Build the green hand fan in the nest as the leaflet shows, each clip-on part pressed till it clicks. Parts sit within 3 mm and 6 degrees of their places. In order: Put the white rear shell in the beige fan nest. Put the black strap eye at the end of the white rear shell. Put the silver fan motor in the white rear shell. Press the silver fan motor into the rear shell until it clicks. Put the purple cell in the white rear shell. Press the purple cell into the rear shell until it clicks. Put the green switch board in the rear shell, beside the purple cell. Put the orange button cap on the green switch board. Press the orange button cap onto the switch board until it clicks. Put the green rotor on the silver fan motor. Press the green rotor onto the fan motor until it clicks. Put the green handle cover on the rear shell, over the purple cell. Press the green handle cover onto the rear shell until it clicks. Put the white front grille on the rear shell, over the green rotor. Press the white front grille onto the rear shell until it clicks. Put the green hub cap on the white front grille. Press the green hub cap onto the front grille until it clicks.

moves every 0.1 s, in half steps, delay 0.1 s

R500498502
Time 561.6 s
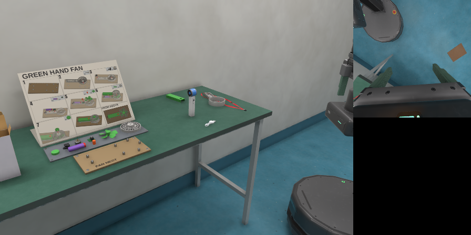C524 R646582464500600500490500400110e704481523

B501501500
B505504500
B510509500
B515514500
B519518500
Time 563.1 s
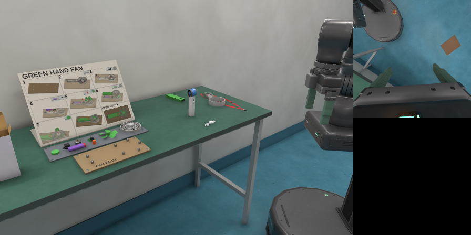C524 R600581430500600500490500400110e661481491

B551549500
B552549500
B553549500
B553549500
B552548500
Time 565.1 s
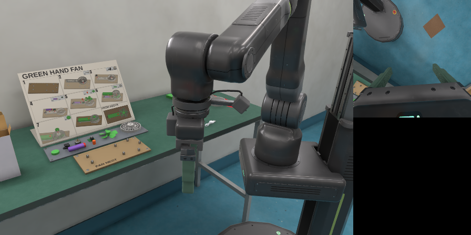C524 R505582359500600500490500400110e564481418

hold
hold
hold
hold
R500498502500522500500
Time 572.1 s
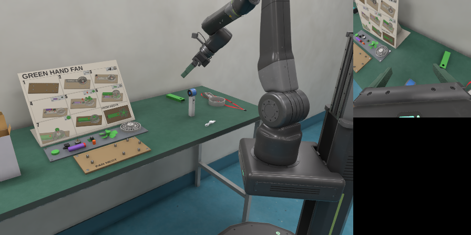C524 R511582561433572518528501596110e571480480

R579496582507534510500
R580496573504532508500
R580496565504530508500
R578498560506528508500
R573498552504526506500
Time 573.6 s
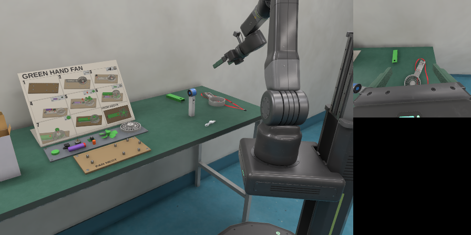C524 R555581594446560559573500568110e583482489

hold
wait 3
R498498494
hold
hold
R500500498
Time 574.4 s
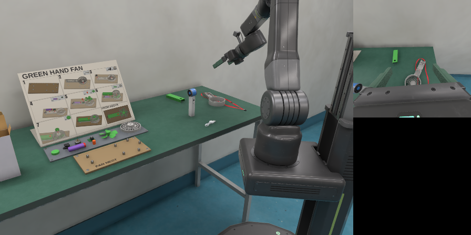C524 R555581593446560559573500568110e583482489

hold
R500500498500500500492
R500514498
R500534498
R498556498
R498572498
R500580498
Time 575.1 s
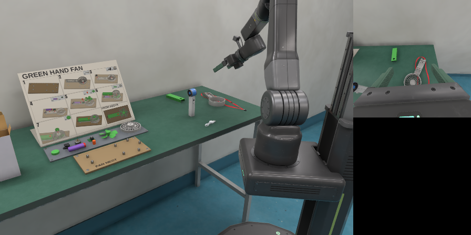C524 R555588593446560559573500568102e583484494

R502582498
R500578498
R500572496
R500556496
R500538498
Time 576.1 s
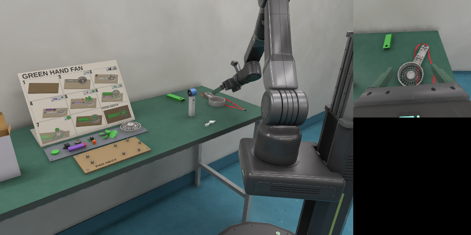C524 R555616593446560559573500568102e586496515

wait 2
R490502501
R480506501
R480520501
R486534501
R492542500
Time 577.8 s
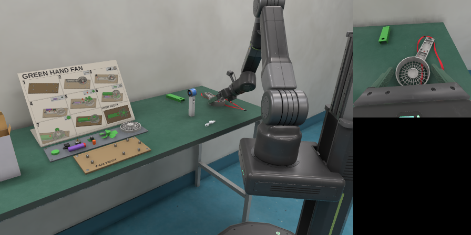C524 R551629594446561558573501568102e585505525

hold
hold
hold
hold
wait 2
R498484494
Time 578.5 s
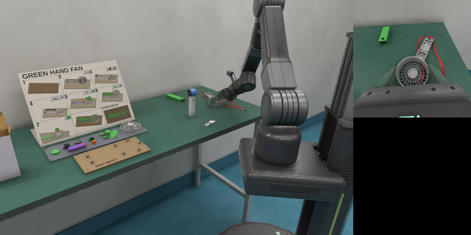C524 R551629594446561558573501568085e585505525

R497466486502498500500
R492448464502490500500
R485438443500482500500
R478430427500478500500
R473430417500476500500
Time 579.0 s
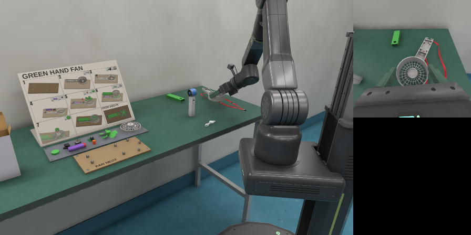C524 R549617585440560553567500575085e584497516

R471430412500474500500
R471430412500472500500
R469430414500472500500
R467430414500472500500
R465432414500472500500
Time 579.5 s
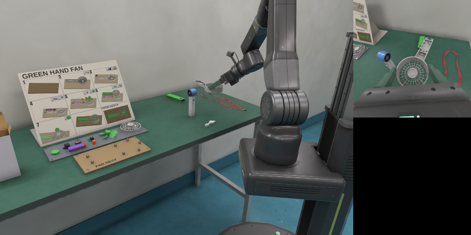C524 R540596559428560535544500590085e582481487

R463436414498472500500
R459450410498470500500
R452470403500466500500
R448490401500462502500
R444504401500462502500
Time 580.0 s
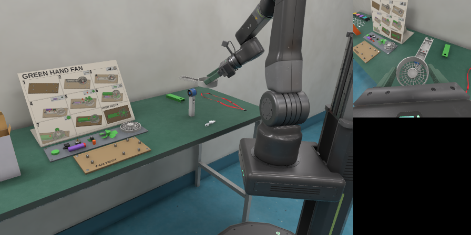C524 R529585536422561515519500598085e581476470

R442518403500462500500
R438528405500462500500
R437534410500462500500
R435538414498462500500
R431538418498462502500
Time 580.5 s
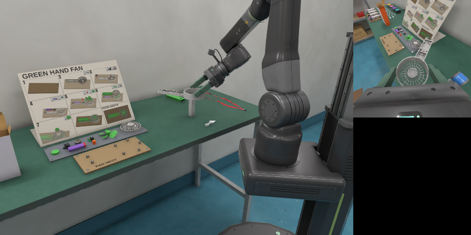C524 R513592511422561487483500599085e576476469

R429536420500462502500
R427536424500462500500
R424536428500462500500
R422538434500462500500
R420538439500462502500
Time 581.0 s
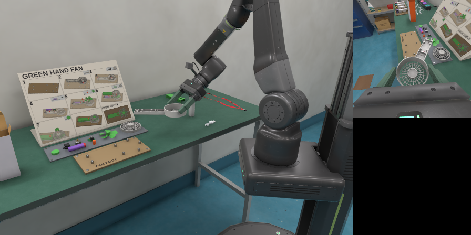C524 R493602490432561459449501586085e560481478

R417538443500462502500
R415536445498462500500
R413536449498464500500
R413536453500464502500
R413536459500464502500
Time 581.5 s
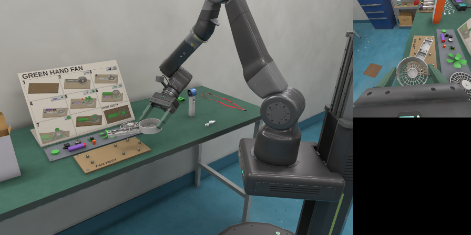C524 R469612475451560437422501563085e535492482

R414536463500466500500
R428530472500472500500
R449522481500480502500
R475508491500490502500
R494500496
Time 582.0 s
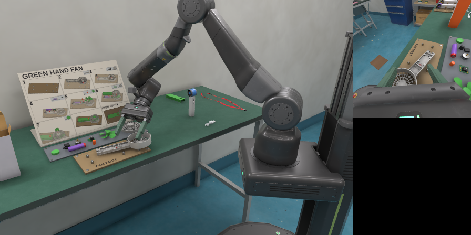C524 R450621468469560427408501540083e514507481

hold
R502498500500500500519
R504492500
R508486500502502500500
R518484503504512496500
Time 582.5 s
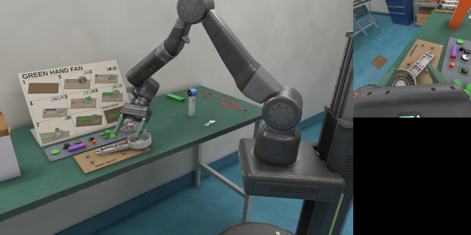C524 R450620468469560426408501539083e514507481

R526486506506520492500
R533490510508524492500
R535492510508526492500
R533492508508522492500
R524494507506516494500
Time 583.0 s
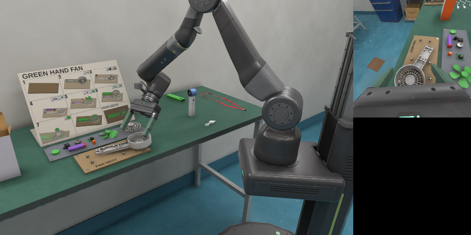C524 R458617470460567437418505557102e522499478

R514498503504510496500
R506502502
R502502500500500500500
R502502498
hold
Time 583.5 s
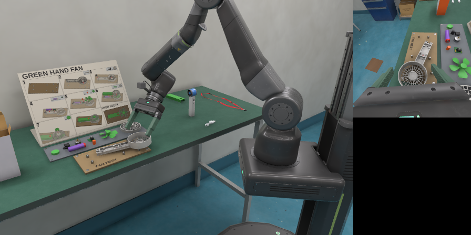C524 R460617471458569441422505562102e526496477

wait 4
R502498500
R504498500
hold
hold
R504508500
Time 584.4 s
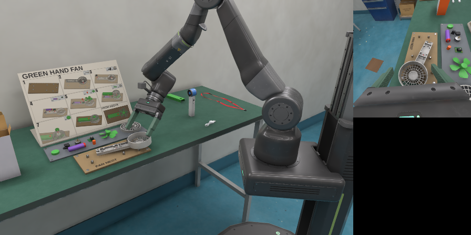C524 R461617471458569441422505562102e526496477

R506516500
R506524500
R504526500
R502520500502500500500
R502514500
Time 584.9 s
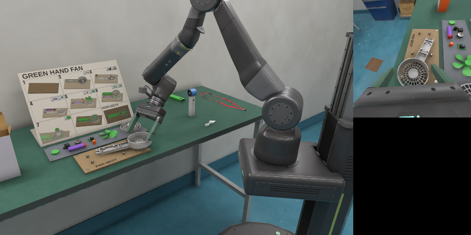C524 R461622471458569441422506562102e523499479

hold
hold
R502498498500500500481
hold
hold
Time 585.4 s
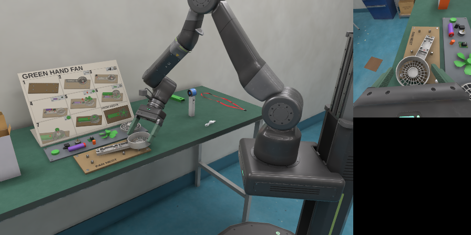C524 R461624471458570441422505562102e522500480

hold
hold
hold
hold
hold
R498492498
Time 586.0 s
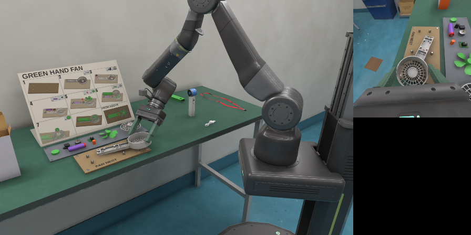C524 R461624471458570441422505562085e522500480

R494486496500498502500
R484484493498488504500
R475488491498478506500
R469494488498474506500
R469496486498474508500
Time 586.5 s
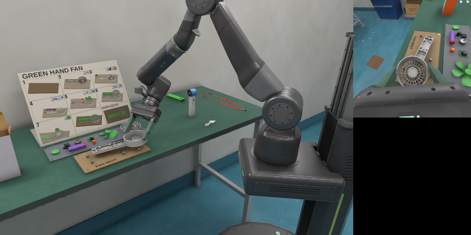C524 R456621470465568435414503550085e519502479

R473498488498478508500
R482498493498484506500
R490500497
R498502498
R502502498500500500500
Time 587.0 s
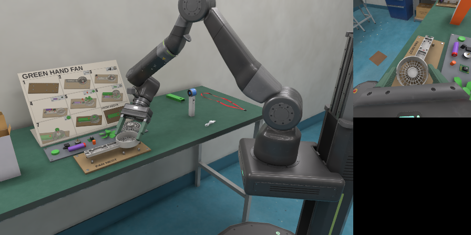C524 R451621468470566431408500539085e515506479

R502502498
hold
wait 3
R500500500
R500502500500498500500
R500504500
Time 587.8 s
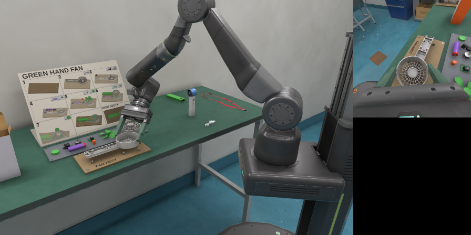C524 R451622468470566431408500539085e514506479

R500506500
R502510500
R502514500
R502516500
R502514498
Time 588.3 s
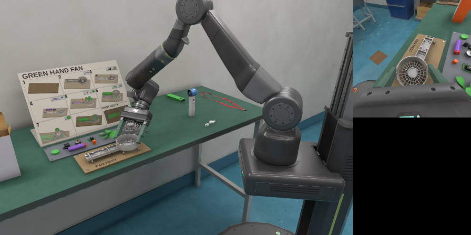C524 R451625468471566430408500538085e512508480

R502510498
hold
R502502500500498500500
hold
hold
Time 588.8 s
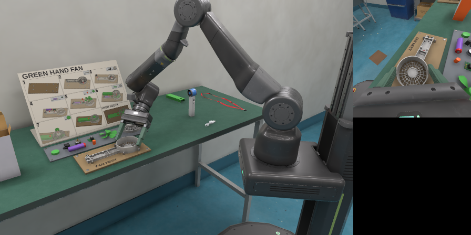C524 R451627468471565430407500538085e511510481

R502502498500500500516
hold
hold
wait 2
R502498500
R502496500
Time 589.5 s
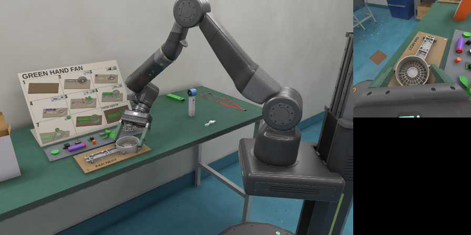C524 R451628468471565430407500538101e511510481

R500484500
R498472498502502500460
R486466497502506500460
R472468498502512498460
R452480497506522494500
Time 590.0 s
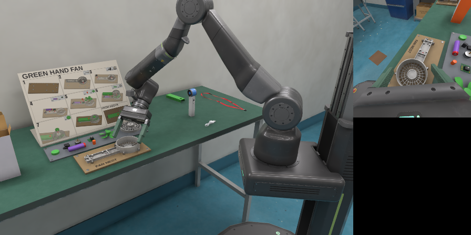C524 R449623468470566431408500540101e513507479

R436492496508532492460
R428498496508536492460
R426500496508536492460
R426500496508534492460
R426500498508534492480
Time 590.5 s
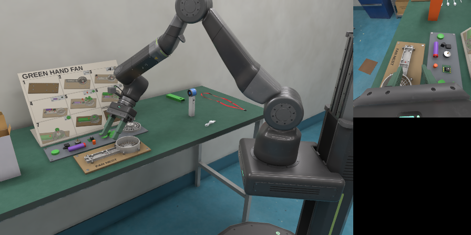C524 R432621467458572445423504564040e512506472

R428500498510536491500
R432502498510534491500
R436502498508532494500
R438500498508530494500
R444500499508528494500
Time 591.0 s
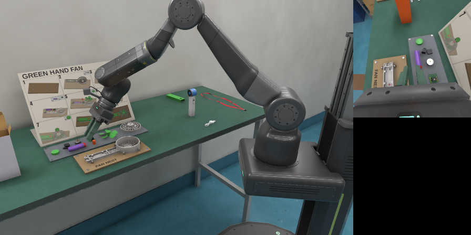C524 R410621467450580467450504586020e504511462

R446500499506528494500
R448500499506528494500
R450500499506526494500
R460500498506522496500
R470500500504516498500
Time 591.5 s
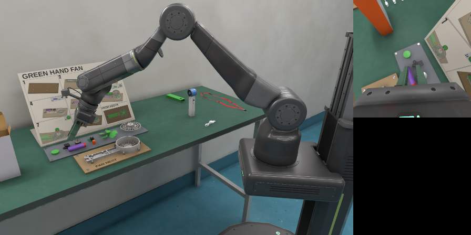C524 R396622467450585483471502596020e499517456

R484502501
R496502500500502500500
R502502500
hold
hold
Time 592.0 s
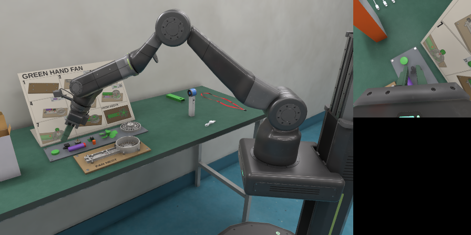C524 R392622467450586488478500598020e496520454

hold
R502508500
R502516500
R500524500500502500500
R500526500
R502520500
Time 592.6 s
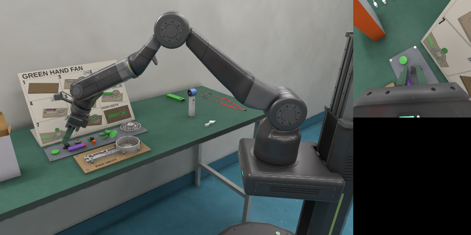C524 R391627467450586489479500598020e495523454

R502512500
R502506500
hold
hold
R502498500500500500480
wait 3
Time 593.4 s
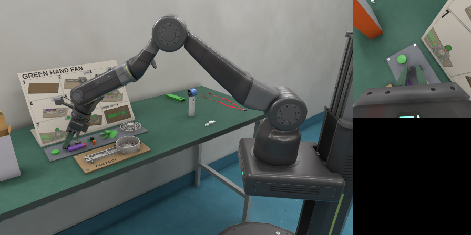C524 R391630467450586489479500598020e494524454

hold
hold
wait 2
R504484500
R508468496500498500500
R521460483500492500500
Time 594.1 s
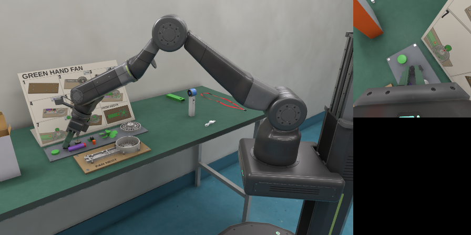C524 R392629467450586489479500598013e494523454

R536462468500484500500
R555476451500474500500
R571490438500466500500
R578502433500464500500
R576508435500464500500
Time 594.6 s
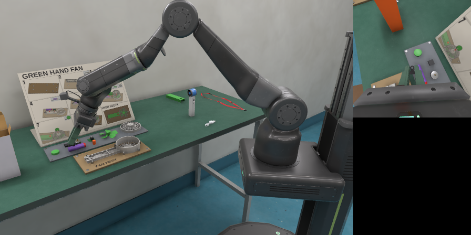C524 R403622456452586480461500592013e502513451

R565512446500470498500
R548512459500478498500
R527510478498488500500
R510508493498496500500
hold
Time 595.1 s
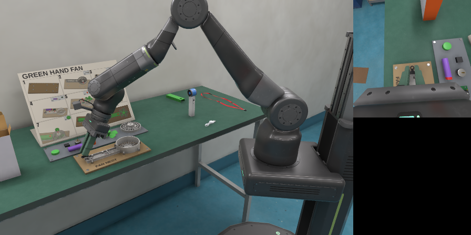C524 R418625444459586469440500580013e507508449

hold
hold
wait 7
R502500500
R502502502
R502506502
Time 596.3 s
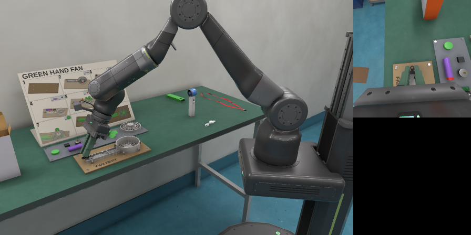C524 R418625444459586469440500580013e507508449

R500510502
R500510500
R502508500
R502504500
hold
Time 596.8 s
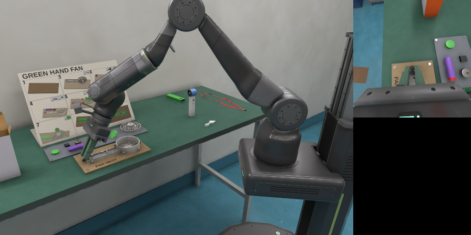C524 R418628444459586469440500580013e505509449

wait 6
R502500500500500500510
R502500500500500500509
hold
hold
hold
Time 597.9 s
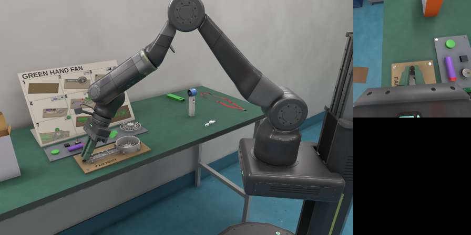C524 R418628444459586469440500580021e505510449

hold
R502496500
R502486502
R500476504500500500515
R495472512498498502500
R487474523494494506500
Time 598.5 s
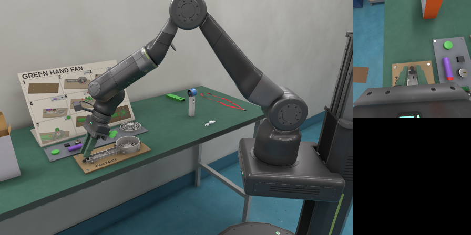C524 R418625444459586469440500580022e506508449

R476482541491490511500
R469492556487486513500
R462498568485484515500
R458498573483482517500
R458498575483482519500
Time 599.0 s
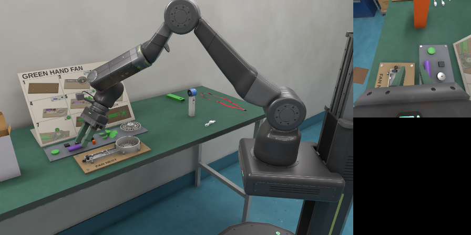C524 R409622459454576455431501572037e503513461

R460498572483482517500
R468498562485484515500
R477498547489488513500
R487500525
hold
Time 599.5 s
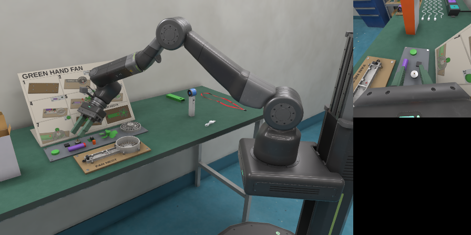C524 R400622475452563439421500561037e496527478

R502500496
R502500498
hold
hold
hold
R502508498
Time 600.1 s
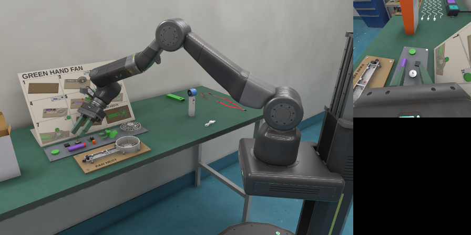C524 R400623475452563439421500561037e496528479

R500518498
R500524498
R500524498
R500520498
R500514498
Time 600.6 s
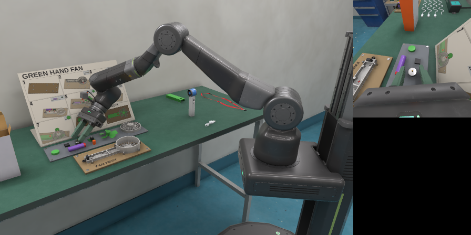C524 R399628475452563439421500561037e494532480

hold
hold
R502498500500500500463
hold
hold
hold
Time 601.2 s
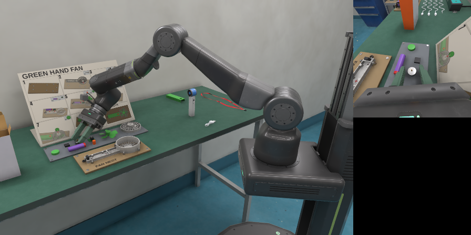C524 R399630475452563439421500561028e494533480

hold
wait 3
R508484498
R518470497
R536460494500504500500
R554458491500508500500
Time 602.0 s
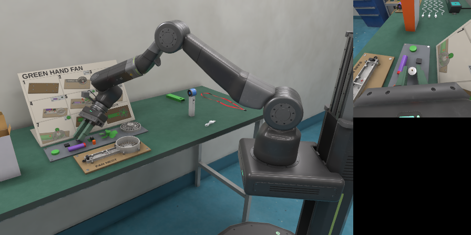C524 R402626475452563439421500562022e495530479

R572466490500512500500
R586478489500512500500
R589488487500512500500
R589492487500514500500
R589494487500514498500
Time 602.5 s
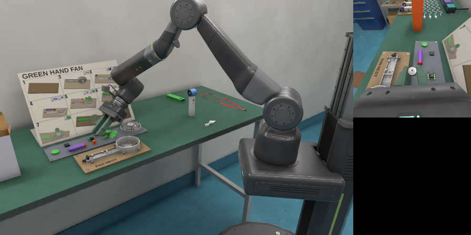C524 R423620472445563445429500571022e508511477

R591496489500512498500
R588508489500512500500
R580520489500510500500
R562526490500508500500
R546526493500506500500
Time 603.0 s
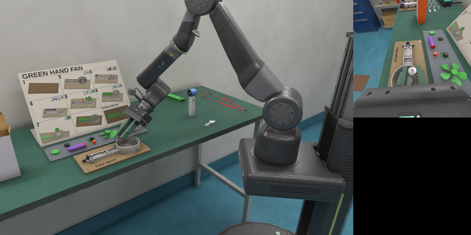C524 R446622469439563452438500579022e519501477

R526520496
R510510497
hold
hold
R500498500
hold
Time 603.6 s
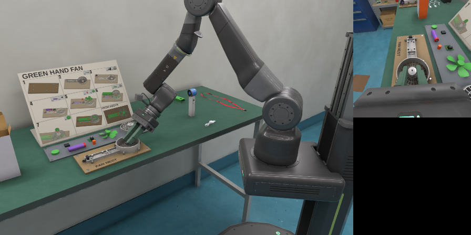C524 R450626468438563453440500580022e519502478

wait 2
R502500498
R502502498
R502506500
R502508500
R500508500
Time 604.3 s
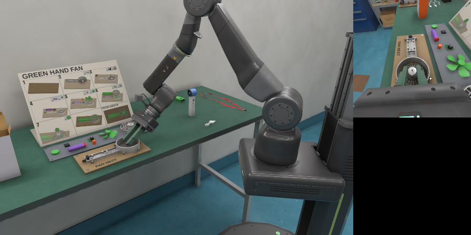C524 R450627468438563453440500580022e519502479

R500508500
hold
R502500498
hold
hold
R502500498500500500510
